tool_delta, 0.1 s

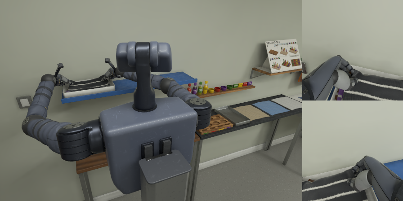R -334 440 1225, -77 61 18, 8 -18 98, 7, tips 15 31 124, 16 62 125, 7 44 74, -10 41 66, -21 39 59. L -538 444 1151, 46 62 64, 71 18 -68, 6, tips 15 -31 124, 16 -62 125, 6 -44 74, -10 -41 65, -22 -39 59. Base. Camera 1816, 0 45 89, 100 1 0

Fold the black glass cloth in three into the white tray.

R499502498500500500499t500501500i500500500m500500500r500500499l500500500 L500498498500500500501t500501500i500499500m500501500r500500500l500500500 B500500500
